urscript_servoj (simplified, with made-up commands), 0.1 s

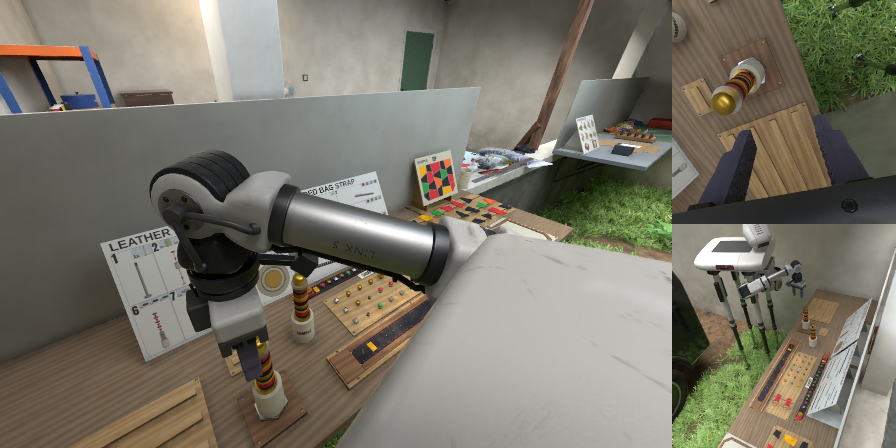R joints 112 110 -52 131 -50 102 144, 456 -167 1073, 1 0 -100, -92 40 -1, 50. Torso joints 574. Base. Head -51 30. Camera 227 -70 1391, 55 -67 -50, -77 -63 0
servoj([1.9576, 1.9184, -0.9123, 2.2861, -0.8720, 1.7787, 2.5096])
rq_move(138)
set_torso([0.574])
set_base([0.000, 0.000, 0.0000])
set_head([-0.8854, 0.5247])

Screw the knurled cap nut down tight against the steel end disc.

servoj([1.9820, 1.9194, -0.8719, 2.3113, -0.8277, 1.7868, 2.5265])
set_base([0.000, 0.000, 0.0001])
